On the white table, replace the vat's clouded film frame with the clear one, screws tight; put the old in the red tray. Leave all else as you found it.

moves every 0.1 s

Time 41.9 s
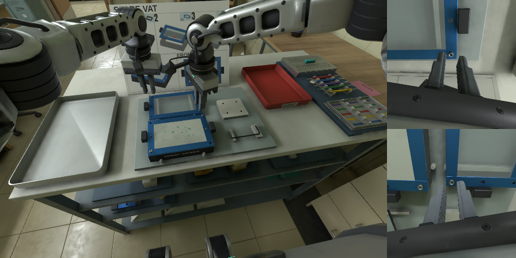C551 R508590349500600501464499593018e566512312 L463590367500600500401500513018e441529298 E490550

R505491498499542500500 L499491482500548500500
R506497497500546500500 L499497477500552500500
R506498497500547500500 L499498475500553500500
R506498496500547500500 L499498474500553500500e472492492
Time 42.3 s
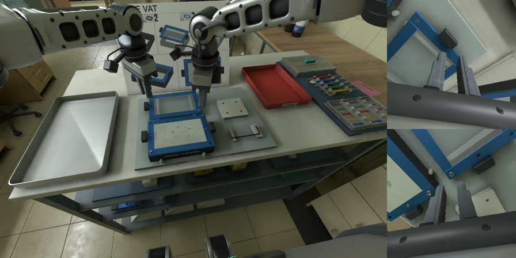C551 R510587348500600500529500596018e567508311 L463588358500600500437500577018e427523296 E490550

R506498496500548500500 L500498474499553500500e476493491
R504499496500548500500 L502499472499553500500e478495491
R502500495500547500500e503497498 L504500470500554500500e479495492
R502500494500548500500e503498499 L505500469500555500500e481497491
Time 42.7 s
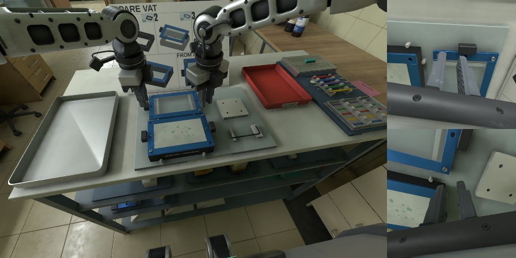C551 R512587346500600500579500561018e568504310 L463587347500600500501500600018e417520292 E490550

R502500494500550500500e504500499 L506500468499556500500e483499492
R501500494500550500500e502498499 L506500467499556500500e484499492
R500500494500549500500e504501500 L506500468500556500500e486499492
R501500494500548500500e504500500 L506500468500555500500e488500492
